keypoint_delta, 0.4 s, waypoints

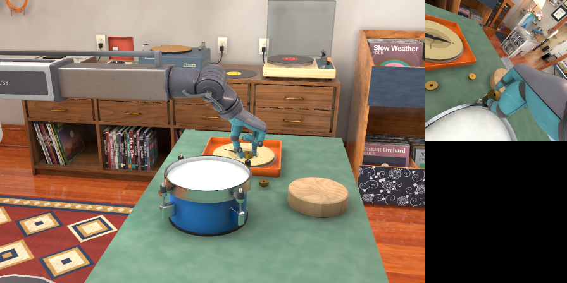R 95 445 1113, 0 100 0, 92 0 39, 5, tips 16 30 121, 16 66 123, 7 33 70, -8 28 65, -17 31 57. Base. Camera 592, 0 35 94, 100 0 0

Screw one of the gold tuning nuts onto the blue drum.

R501504500503500502495500499t501513495i502486497m500500501r500500499l501500501 B500500500
